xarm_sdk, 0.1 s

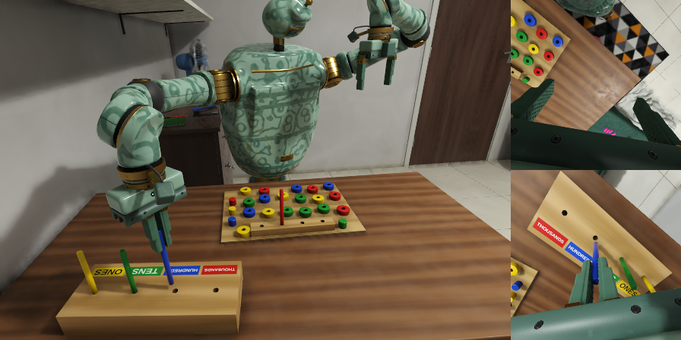R 555 -552 162, 0 1 -100, 38 -92 -1, 9. L 381 159 335, 0 0 -100, 0 100 0, 110. Camera 996 -588 477, -81 42 -42, 48 87 -5
right.set_servo_cartesian([555.4, -552.3, 162.3, -179.5, -0.2, 22.4])
right.set_gripper_position(68)
left.set_servo_cartesian([381.1, 159.3, 335.4, 179.8, 0.3, -179.7])
left.set_gripper_position(850)

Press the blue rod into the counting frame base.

right.set_servo_cartesian([555.4, -552.1, 161.8, -179.6, -0.1, 22.4])
right.set_gripper_position(0)
left.set_servo_cartesian([381.1, 159.3, 335.3, 179.8, 0.3, -179.6])
